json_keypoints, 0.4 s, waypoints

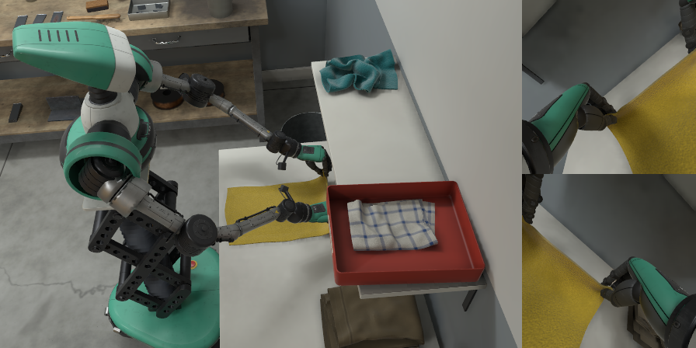R 657 -116 848, 40 5 -91, 90 17 41, 0, tips 18 39 125, 25 51 126, 3 46 125, -12 47 122, -27 49 110. L 660 101 849, 40 -7 -91, -90 16 -41, 0, tips 15 -39 126, 21 -52 126, 4 -52 126, -12 -47 122, -27 -49 109. Base. Camera 418 -1133 2241, 1 67 -74, 100 -7 -6
{"right": {"points": [608.5, -122.5, 957.2, 648.1, -117.6, 843.5, 666.1, -114.3, 851.7], "thumb": [17.8, 39.3, 124.7], "index": [24.8, 51.4, 126.0], "middle": [3.1, 45.6, 124.6], "ring": [-12.3, 47.1, 121.9], "little": [-27.1, 49.5, 109.6]}, "left": {"points": [611.7, 109.8, 958.0, 651.2, 102.6, 844.5, 669.2, 99.4, 852.7], "thumb": [15.4, -38.7, 125.9], "index": [21.1, -51.6, 126.0], "middle": [3.7, -52.5, 126.2], "ring": [-12.4, -47.2, 121.8], "little": [-27.1, -49.3, 109.5]}, "base": [0.0, 0.0, 0.000]}

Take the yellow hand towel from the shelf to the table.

{"right": {"points": [591.2, -125.4, 935.6, 644.2, -118.3, 827.7, 661.0, -115.1, 838.0], "thumb": [17.6, 60.3, 116.2], "index": [20.1, 37.5, 120.0], "middle": [4.3, 40.9, 122.2], "little": [-27.1, 49.4, 109.6]}, "left": {"points": [594.4, 112.8, 936.2, 647.9, 102.7, 828.8, 664.7, 99.7, 839.3], "thumb": [16.9, -64.0, 116.0], "index": [19.7, -37.9, 120.5], "middle": [4.6, -45.2, 122.6], "ring": [-12.4, -48.0, 121.8], "little": [-27.5, -50.1, 109.5]}}
